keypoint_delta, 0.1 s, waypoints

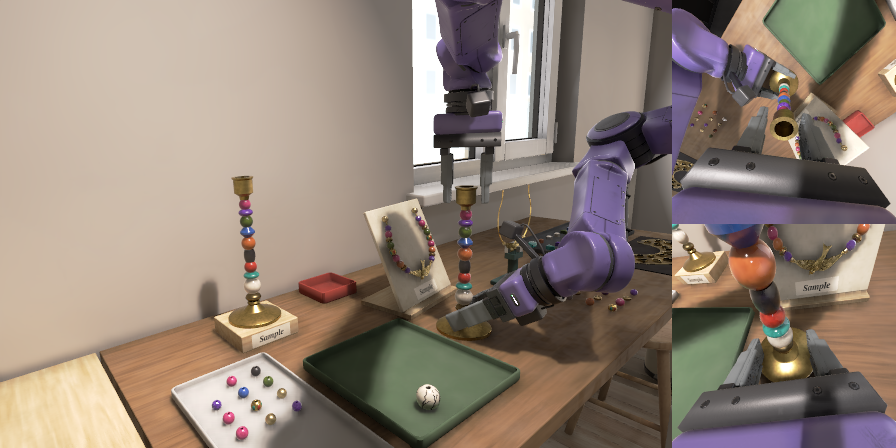R 198 304 658, -66 55 51, 62 0 79, 61. L 196 108 660, 0 100 0, -95 0 32, 44. Base. Camera 332, -1 22 98, 100 5 0

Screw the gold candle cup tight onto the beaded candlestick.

R499506502505505502500506495 L499501502499501460501501536 B500500500
